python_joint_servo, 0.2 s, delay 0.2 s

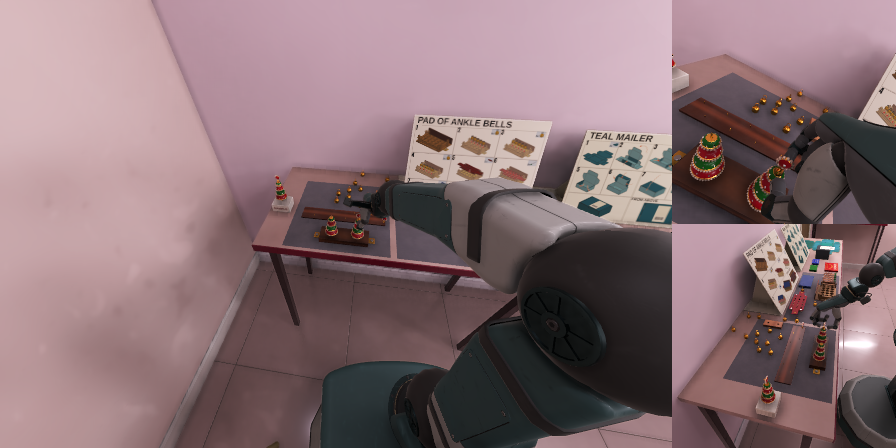R joints -9 -3 127 16 27, 514 101 88, 6 28 -96, 98 -21 0, 12, tips 17 28 107, 17 66 108, 7 43 71. Torso joints 476. Base. Camera 21 173 579, 70 0 -71, 0 -100 0
arm.servo_j([-0.157, -0.060, 2.223, 0.280, 0.468])
arm.gripper.move(0.012)
arm.move_thumb(0.017, 0.028, 0.107)
arm.move_index(0.017, 0.066, 0.108)
arm.move_middle(0.007, 0.043, 0.071)
torso.move(0.476)
base.move(0.000, 0.000, 0.000)

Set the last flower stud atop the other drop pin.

arm.servo_j([-0.143, -0.112, 2.160, 0.403, 0.430])
arm.gripper.move(0.011)
arm.move_middle(0.006, 0.043, 0.074)
